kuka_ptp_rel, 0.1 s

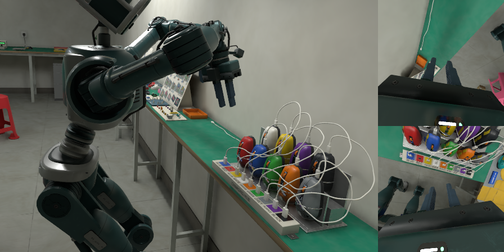R joints 123 41 -95 116 103 -94 31, 411 -151 1093, 29 -6 -96, 64 -73 24, 28. L joints 137 46 -116 114 101 -105 -1, 408 280 1101, 15 43 -89, -82 -45 -36, 26. Torso joints 349. Base. Camera 183 -1130 1307, 12 95 -28, 99 -10 7

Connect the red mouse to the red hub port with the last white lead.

R: PTP_REL {A1 -0.03, A2 -0.03, A3 -0.02, A4 -0.06, A5 -0.02, A6 0.01, A7 -0.04}
L: PTP_REL {A1 -0.04, A2 -0.02, A3 -0.01, A4 -0.06, A5 -0.02, A6 0.02, A7 -0.04}
SET_base({forward 6.0, left 7.8, turn_left 0.94})
